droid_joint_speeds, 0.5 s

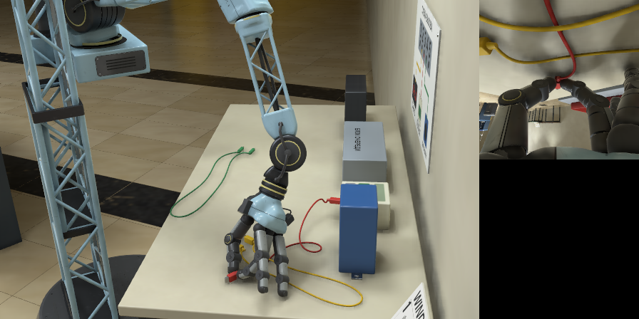R joints 60 70 -13 84 -37 38 43, 179 -723 804, -54 -16 -83, 26 -97 2, 5, tips 0 -17 175, 30 114 166, 0 11 177, -30 112 167. Torso joints 652. Base. Camera -224 -1783 1579, 33 85 -41, 92 -39 -5

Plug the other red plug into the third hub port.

[0.01, -0.14, 0.03, 0.08, -0.02, 0.05, -0.03, 1.00, 0.000, -0.028, 0.018, 0.000, -0.024, 0.014, 0.000, 0.041, 0.032, 0.000, -0.020, 0.012, 0.000, 0.000, 0.000, 0.000]
